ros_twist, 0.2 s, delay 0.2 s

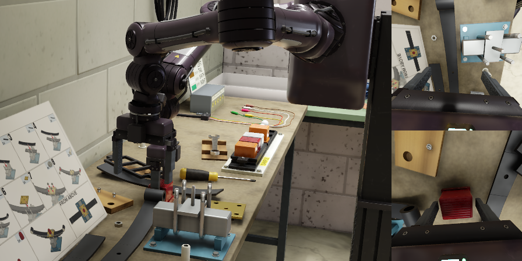R 431 104 43, -1 0 -100, 1 -100 0, 80. L 395 353 164, 1 0 -100, -99 14 -1, 110. Base. Camera -37 1607 609, 24 -94 -25, -96 -26 5

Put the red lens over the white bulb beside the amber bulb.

right_twist: {linear: {x: 0.000, y: 0.003, z: 0.000}, angular: {x: -0.02, y: 0.02, z: 0.00}}
right_gripper: {position: 0.075}
left_twist: {linear: {x: 0.000, y: 0.000, z: 0.000}, angular: {x: 0.00, y: 0.00, z: 0.00}}
left_gripper: {position: 0.110}
cmd_vel: {linear: {x: 0.000, y: 0.000}, angular: {z: 0.00}}
